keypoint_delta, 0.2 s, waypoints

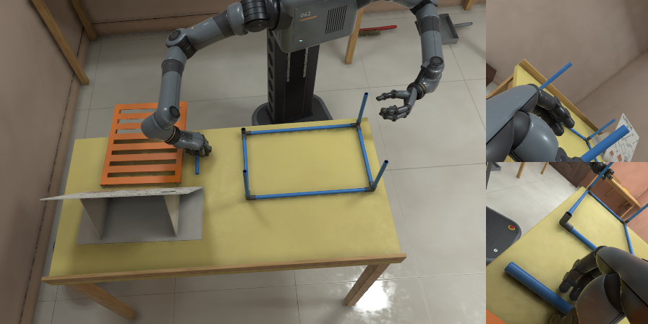R -246 1255 781, 1 100 -1, 100 -1 3, 30, tips 17 24 123, 26 70 124, 6 70 124, -13 40 67. L 411 1148 879, -100 -1 -6, -6 1 100, 39, tips 17 -19 123, 26 -75 125, 6 -75 125, -13 -40 66. Base. Camera 2051, -5 86 50, 100 6 0

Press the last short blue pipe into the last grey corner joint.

R499506500518500500485500499t500504500i500496500m500496500r500500500 L500500499499501505499501496t500500500i500500500m500500500r500500500
